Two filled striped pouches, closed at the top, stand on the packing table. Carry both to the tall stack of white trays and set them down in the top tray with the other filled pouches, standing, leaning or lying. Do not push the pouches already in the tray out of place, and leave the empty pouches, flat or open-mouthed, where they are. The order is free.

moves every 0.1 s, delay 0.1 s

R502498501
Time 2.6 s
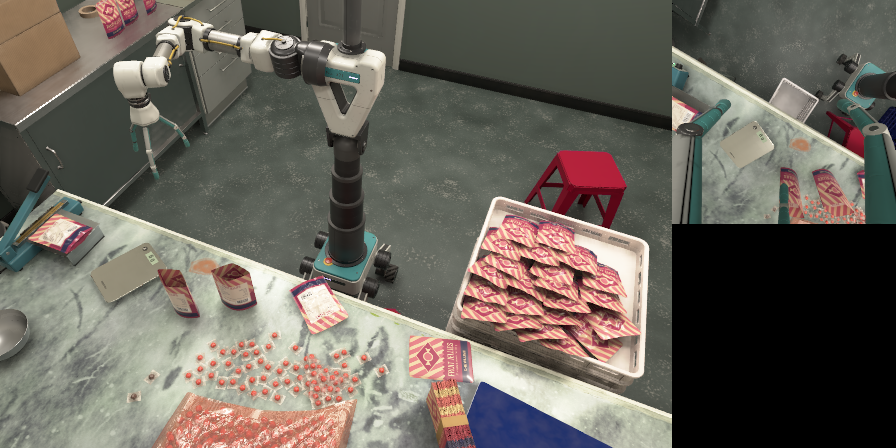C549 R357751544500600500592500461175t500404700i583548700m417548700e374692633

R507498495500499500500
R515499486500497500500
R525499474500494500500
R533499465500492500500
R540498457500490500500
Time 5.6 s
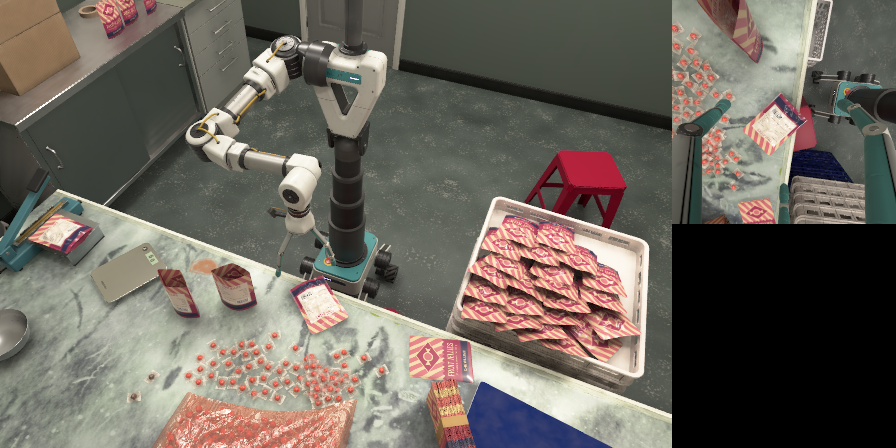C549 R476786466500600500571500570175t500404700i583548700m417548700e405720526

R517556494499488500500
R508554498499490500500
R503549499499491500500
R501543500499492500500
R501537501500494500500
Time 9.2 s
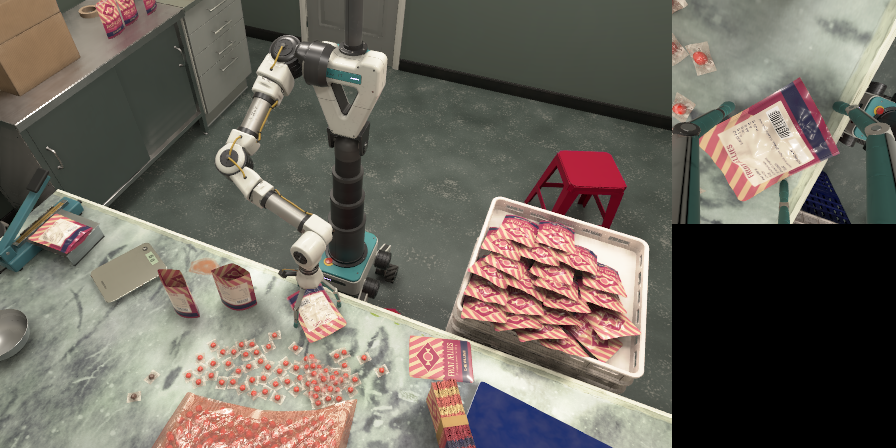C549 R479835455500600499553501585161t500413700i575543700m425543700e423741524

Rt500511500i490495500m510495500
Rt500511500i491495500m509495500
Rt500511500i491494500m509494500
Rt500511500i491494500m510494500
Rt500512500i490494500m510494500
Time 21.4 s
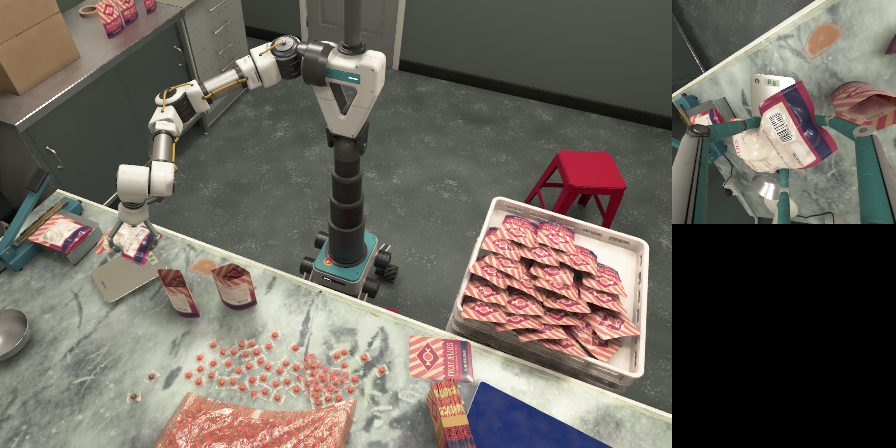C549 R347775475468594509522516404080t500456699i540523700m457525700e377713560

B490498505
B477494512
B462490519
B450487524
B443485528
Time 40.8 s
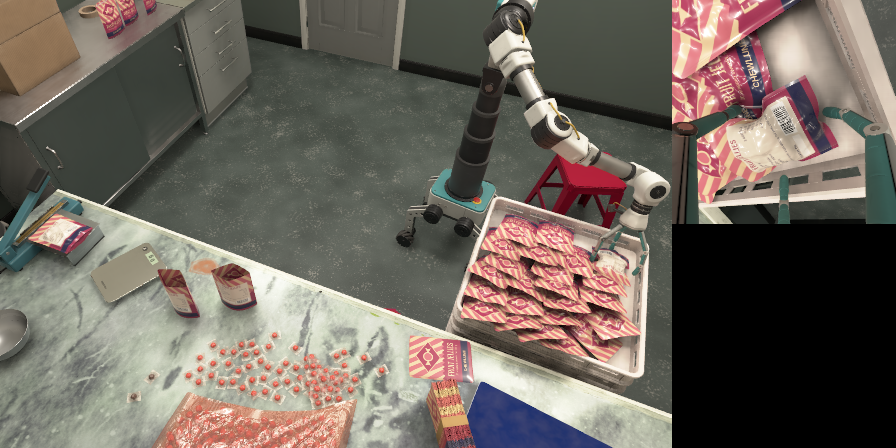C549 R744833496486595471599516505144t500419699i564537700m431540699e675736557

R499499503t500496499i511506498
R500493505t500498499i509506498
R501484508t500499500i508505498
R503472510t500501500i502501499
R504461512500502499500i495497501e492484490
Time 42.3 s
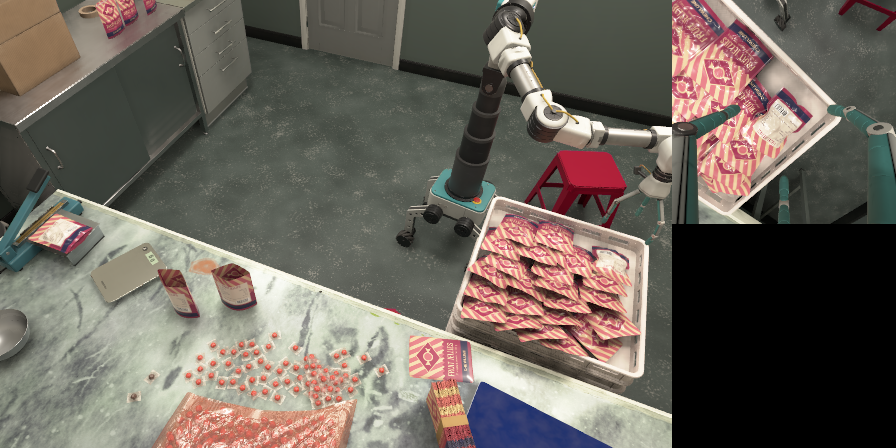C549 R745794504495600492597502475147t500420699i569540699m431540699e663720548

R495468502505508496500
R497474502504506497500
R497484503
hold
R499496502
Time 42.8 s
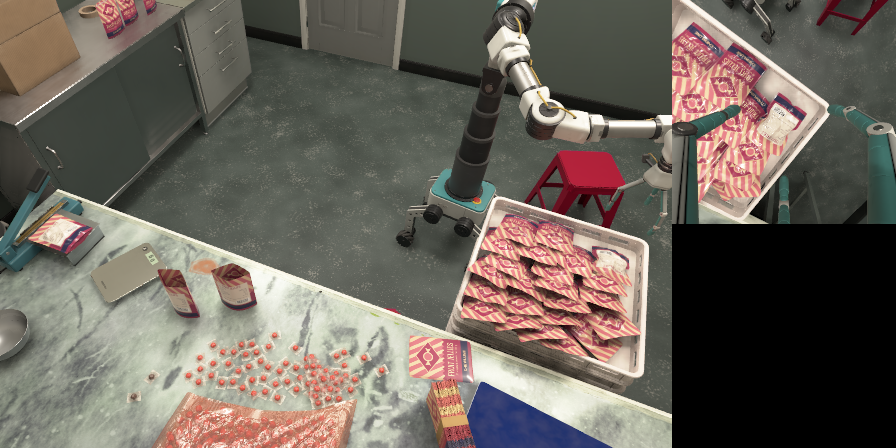C549 R743782505500600500593500464147t500420699i569540699m431540699e660717546

hold
hold
hold
B498499499
B492496495
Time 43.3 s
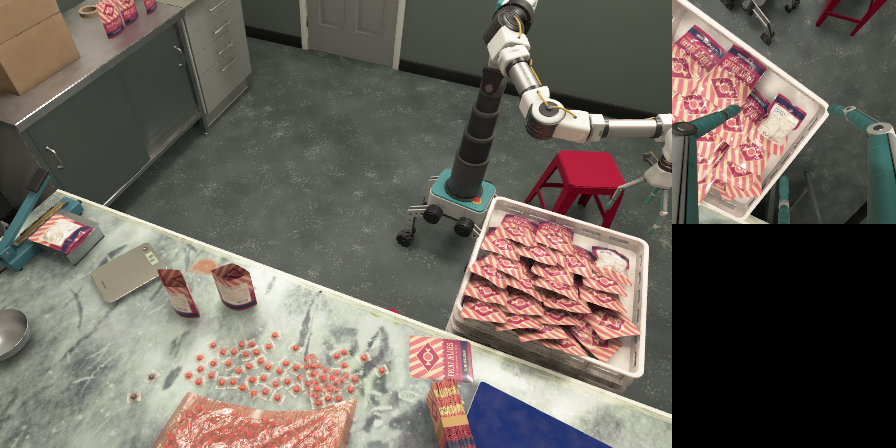C549 R743782505500600500593500464147t500420699i569540699m431540699e660716546

B483491488
B473486482
B465481476
B457478471
B450475466
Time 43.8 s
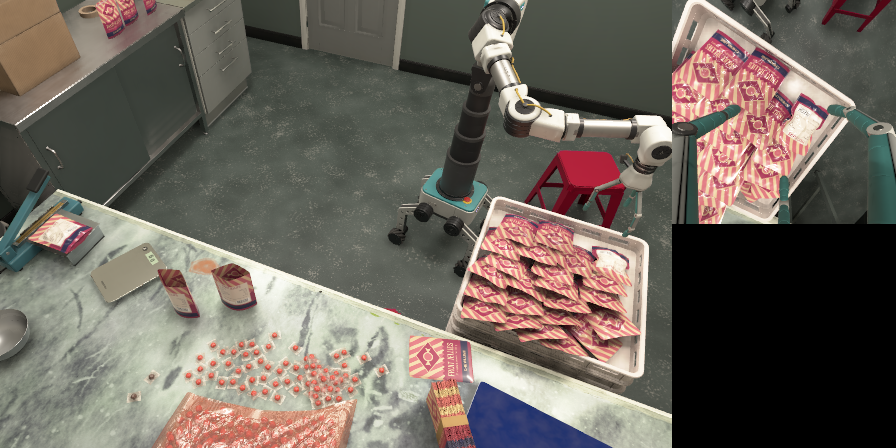C549 R719781502500600500591500458147t500420699i569540699m431540699e642716547

B444473462
B440471459
R500498503 B437470457
B435469456
B435469456
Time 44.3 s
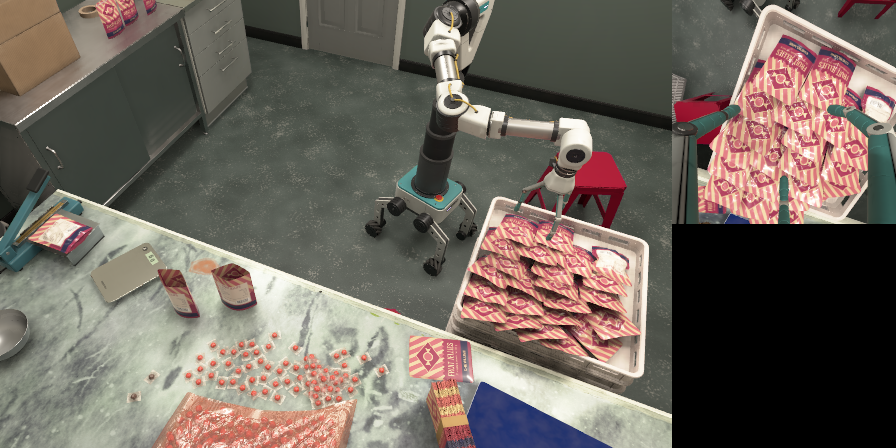C549 R659782501500600500584500446147t500420699i569540699m431540699e592716556

B436469456
B439470458
B444472461
B450475466
B456478470
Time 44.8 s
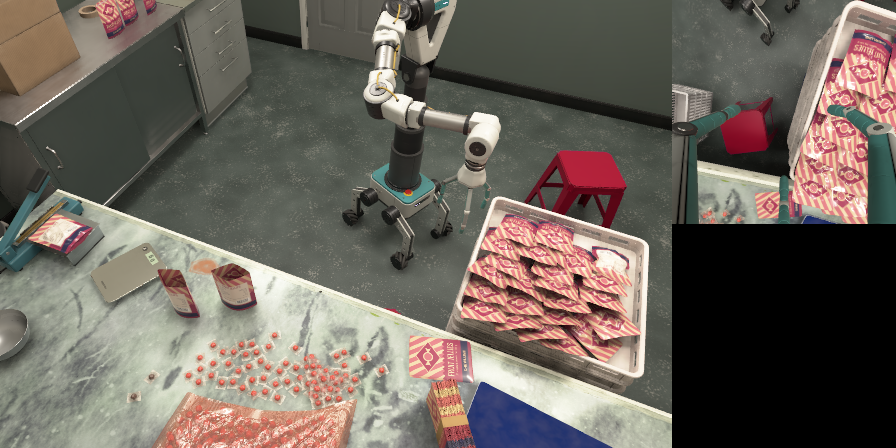C549 R597782509501600500575500434147t500420699i569540699m431540699e538717574

B463482475
B472486480
B482491487
B491495493
B498497497
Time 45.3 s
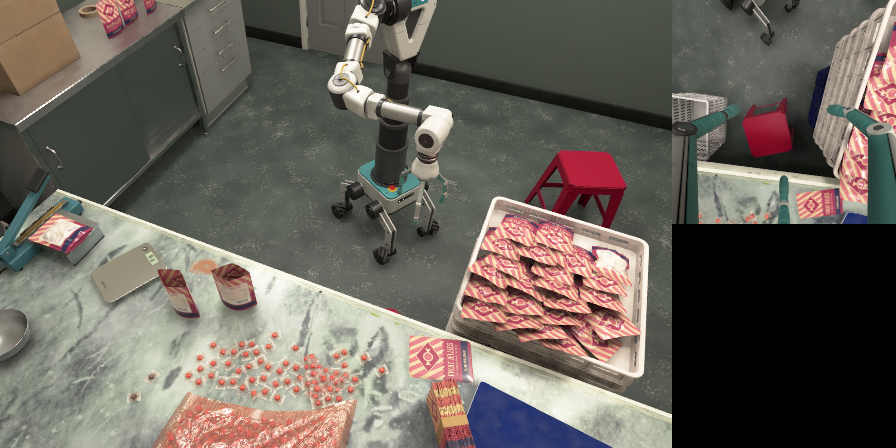C549 R567782516501600500570499429147t500420699i569540699m431540699e510717587

B500495498
B500489496
B500483493
B500477490
B499473487
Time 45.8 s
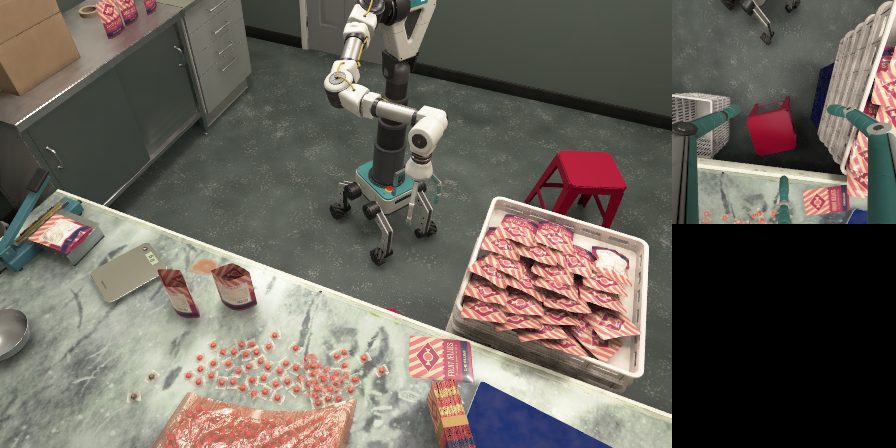C549 R561781514500600499569500428147t500420699i569540699m431540699e504717587

B498468485
B498464483
B498460480
B497456478
B497452476
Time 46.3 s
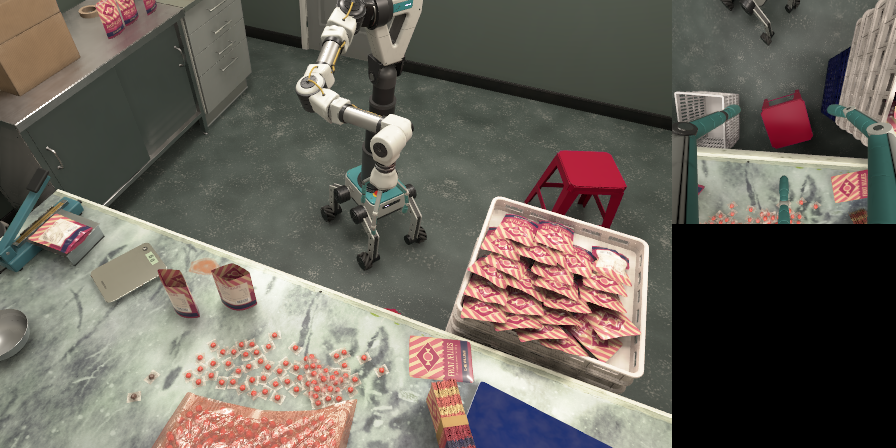C549 R532782506500600500564500423147t500420699i569540699m431540699e482717582

B497447475
B497444473
B496441472
B496438470
B496435469
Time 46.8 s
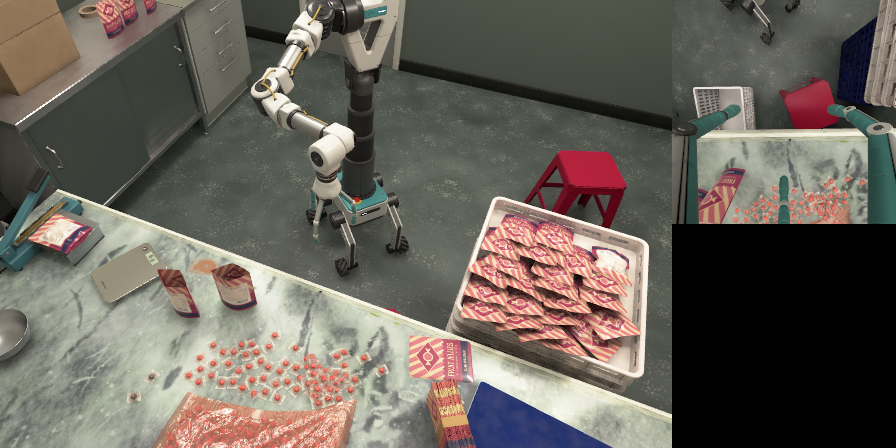C549 R488782497500600500557500418147t500420699i569540699m431540699e447717578

B496434468
B495433467
B495431466
B496430466
B496430466
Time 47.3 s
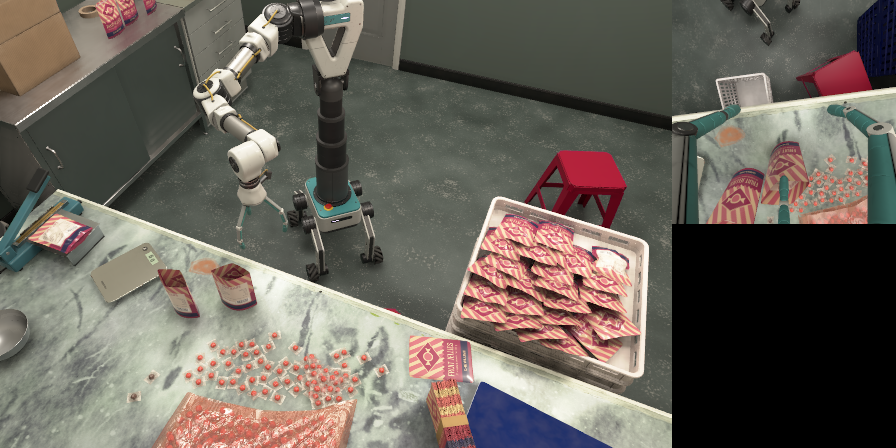C549 R433782491500600500547500412147t500420699i569540699m431540699e402717577

B495430466
B495430466
B496431467
B496432467
B495433468
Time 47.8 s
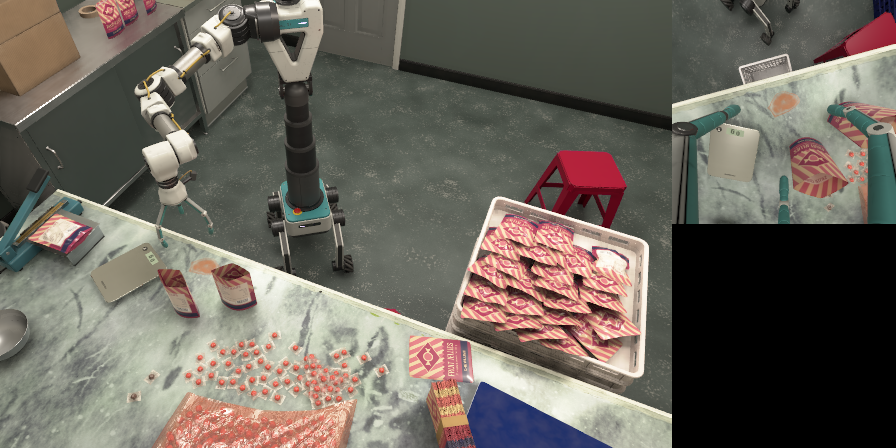C549 R375782493500600500536500407147t500420699i569540699m431540699e355717581

B495436469
B496438470
B497441471
B497444473
B497448474
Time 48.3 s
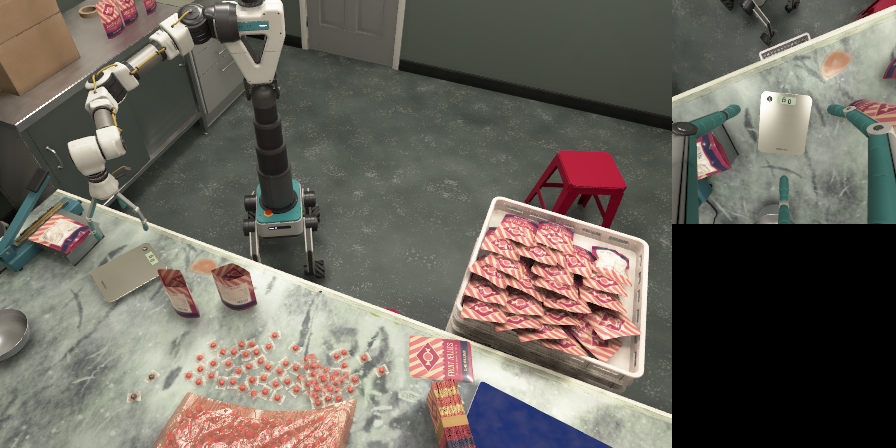C549 R324782500500600500525500403147t500420699i569540699m431540699e313717590

B497451476
B497455478
B498459481
B498464483
B499469485
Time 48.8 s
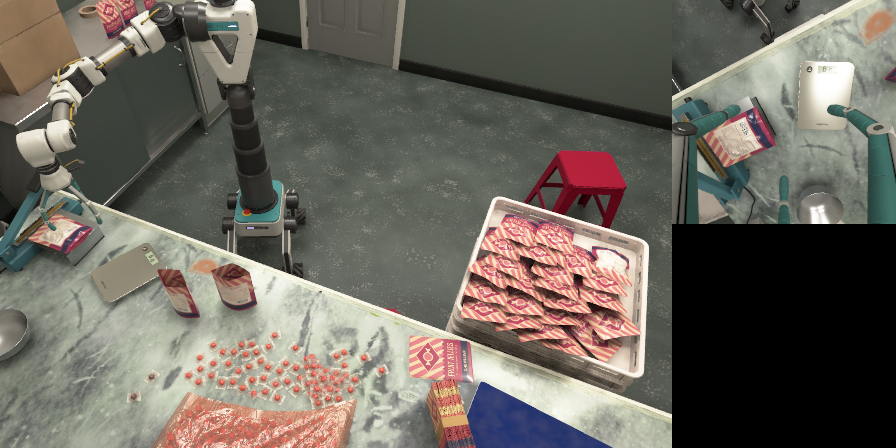C549 R287782509500600500517500402147t500420699i569540699m431540699e282717600

B499474487
B499479489
B499484492
B499489495
B500494497
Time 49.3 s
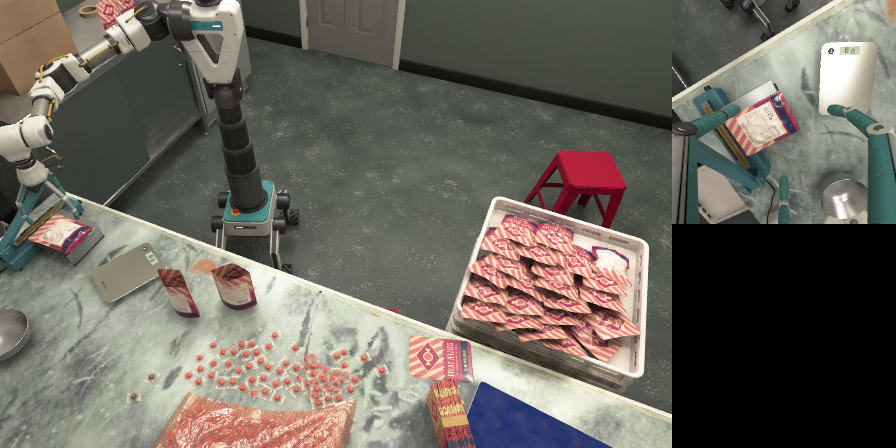C549 R269782514500600500513500401147t500420699i569540699m431540699e267717606

hold
hold
R501500502
R497509503t500494500i505503500m495503500
R493521505500501500500t500489500i510506500m490506500
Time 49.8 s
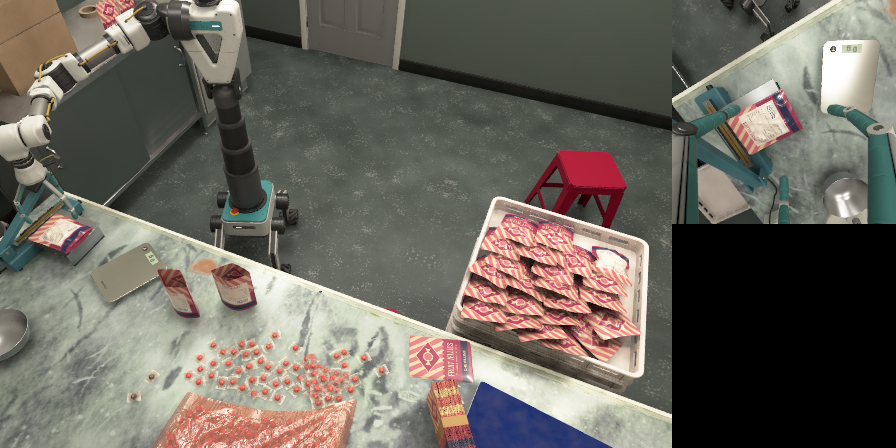C549 R269782515500600500513500401148t500419699i570540700m431540699e265717607

R489532506t500486500i512507500m487507500
R488538507500501500500
R488537507500501500500i503502500
R490535507
R492529505500501500500
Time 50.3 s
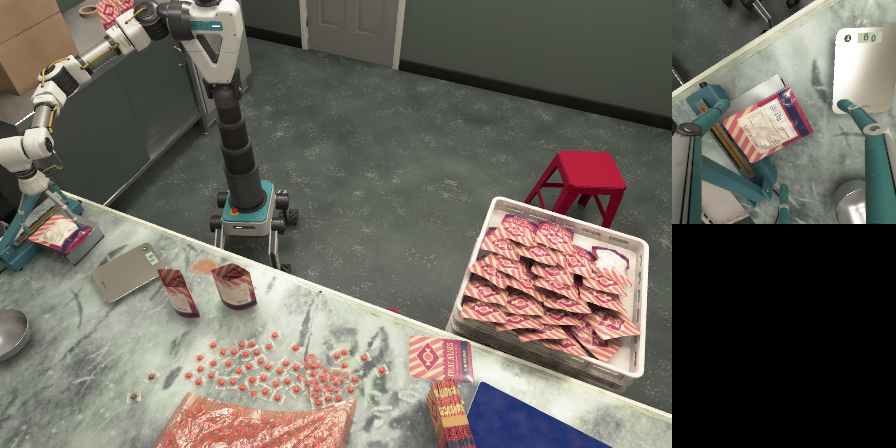C549 R264795517500600500512500401175t500403699i583548699m416548699e265721609

R494524505
R497514503
hold
R500500501
hold
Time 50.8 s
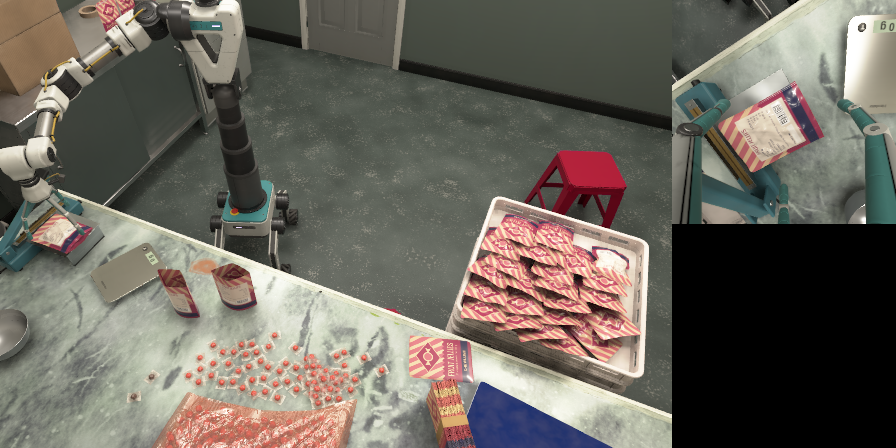C549 R261803518500600500511500401175t500403699i583548699m416548699e265724610

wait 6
R501506502
R501515502499501500500
R500524502
R500526502
R501525501
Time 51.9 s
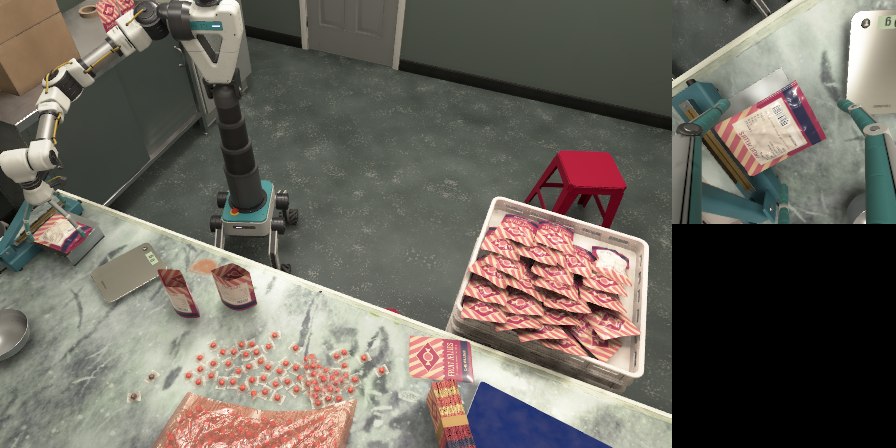C549 R261808518500600500510500401175t500403699i583548699m416548699e266726610

R502522501
R502519501
R500514502500500501500
R501508501
R501503501
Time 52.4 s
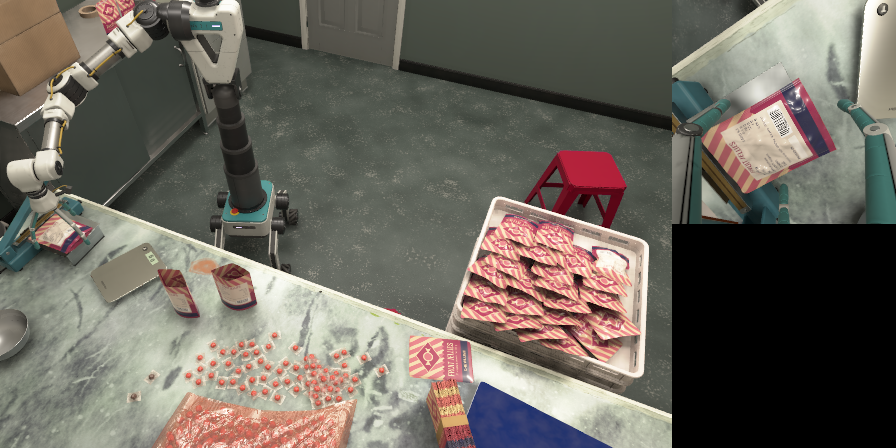C549 R261817518500600500510500401175t500403699i583548699m416548699e268730610

hold
hold
hold
Rt500506500i495497500m506497500
Rt500511500i490494500m510494500
Rt500512500i490494500m511494500
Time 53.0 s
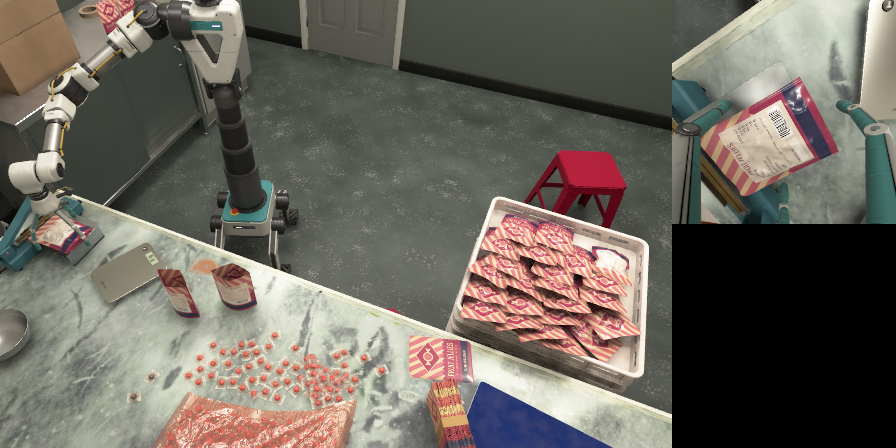C549 R261818518500600500510500401170t500408700i579546700m421545700e268730610

Rt500512500i490494500m510494500
Rt500512500i490494500m511494500
Rt500512500i490494500m510494500
Rt500512500i490494500m511494500
Rt500512500i490494500m511494500
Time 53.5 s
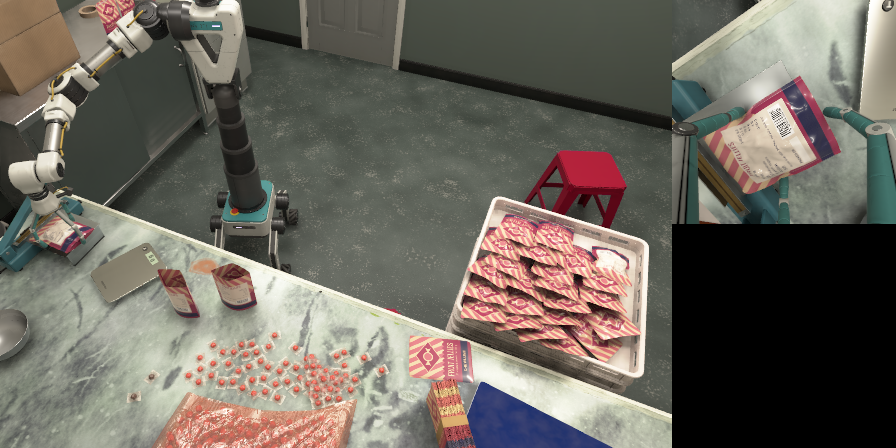C549 R261818518500600500510500401130t500428700i562536700m438536699e268730610

Rt500512500i490494500m511494500
Rt500512500i490494500m511493500
Rt500512500i490494500m511493500
Rt500512500i490494500m511493500
Rt500503500i497498500m502499500
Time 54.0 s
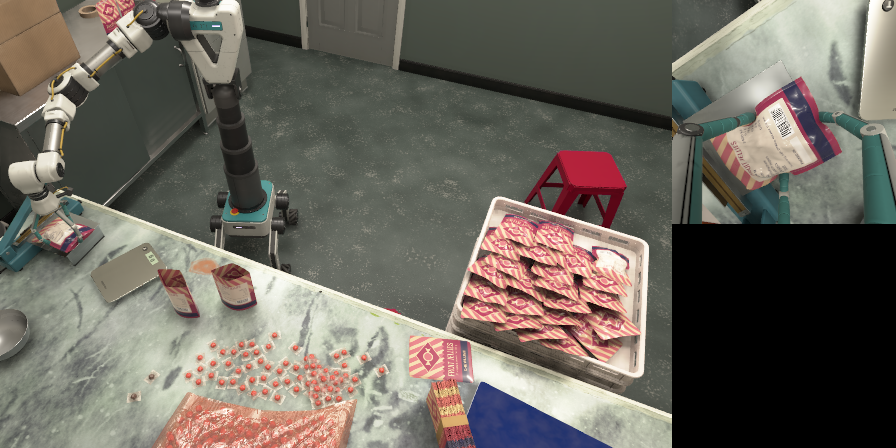C549 R261818518500600500510500401099t500445699i549528699m452528699e268730610

Rt500505500i493496500m507496500
Rt500506500i492496500m508495500
Rm508495500
R501495502t500506500i493496500m507496500
R501490502t500506499e498494499
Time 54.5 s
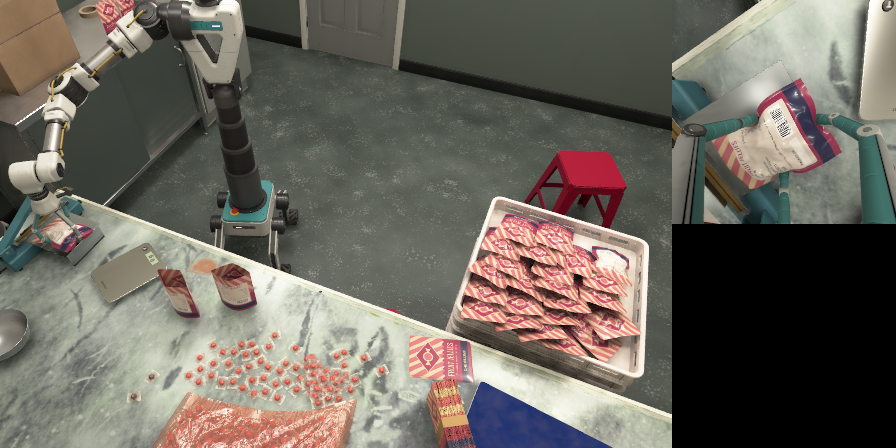C549 R261818518500600500510500401089t500449700i544526700m457525699e268730610

R501482501t500506499i494496499m506496499
R502474501t500506499i494496499m507496499
R503467500t500506500i493496499m507496499
R505462500t500506500i493496500m506496500
R508459499t500506500m506496500
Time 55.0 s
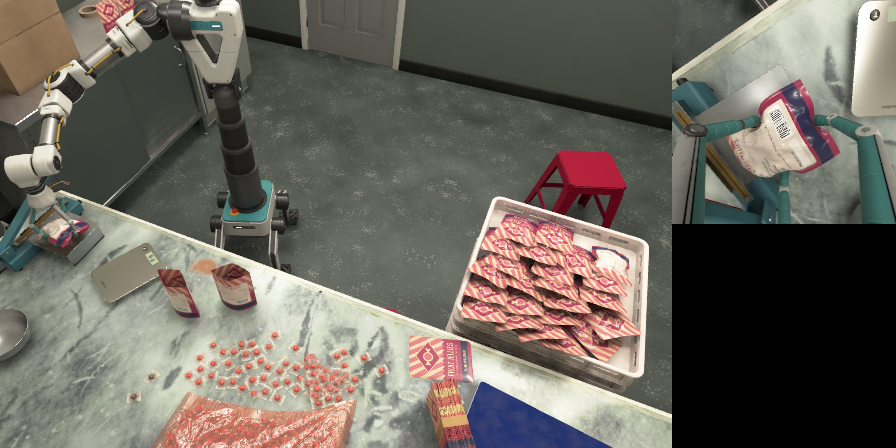C549 R261810518500600500510500401080t500453699i541524699m461523699e266727610

R510460497
R511463497m504497500
R511468497t500503500i497498500m503498500
R509475498m502498500
R506485499t500502500i498498500m502499500
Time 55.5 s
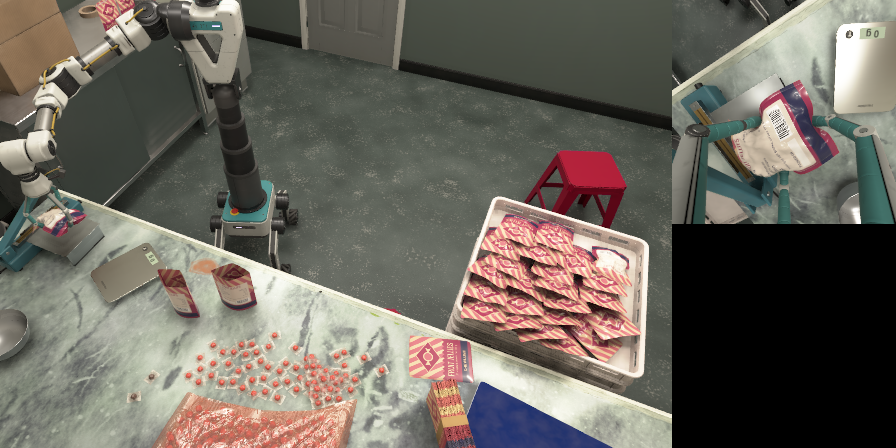C549 R265796516500600500510500401077t500455699i539523700m462522699e265722610

hold
Ri498499500m501499500
Rt500502500
hold
R501497501500499500500i498498500
R498491501501497502500
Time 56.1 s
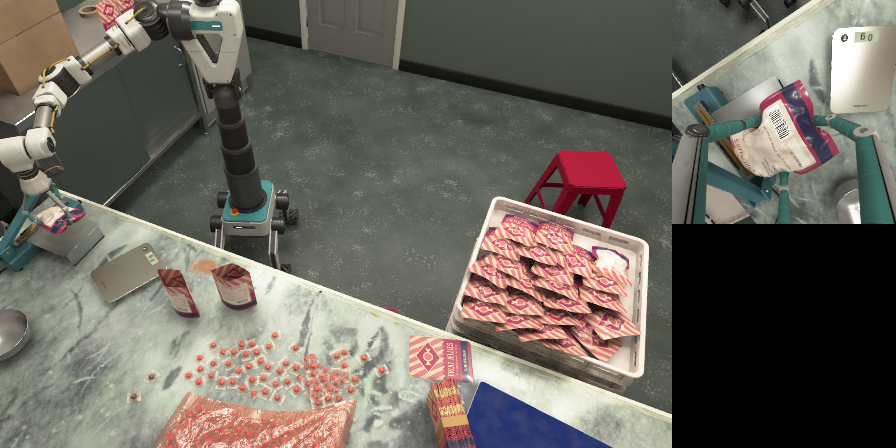C549 R266794516500600500510500401079t500454700i540524700m461523700e265721609

R496485501501495505500
R493479501502492508500
R492477501503490510500i498499499
R491475501503488511500
R492476501503488512500
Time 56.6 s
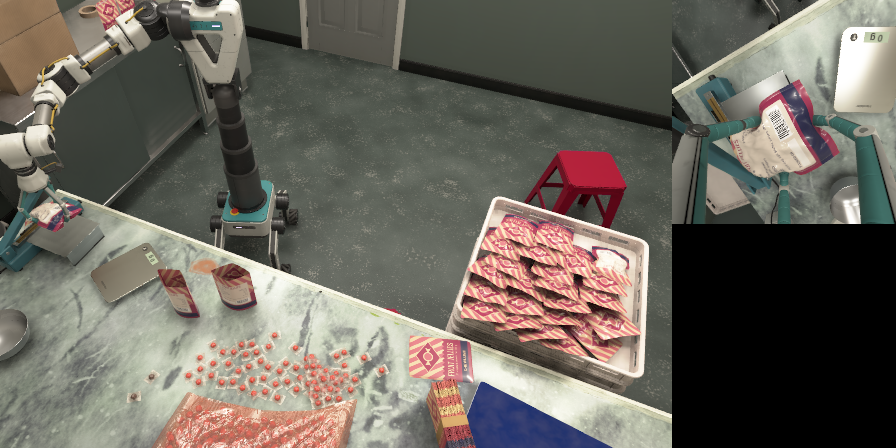C549 R263789516493600501518503402080t500454700i541524700m461523700e265719608

R492477502503488512500
R493478502503489511500
R493480501503490510500e501489495
R494481501503492508500
R494483501502493507500
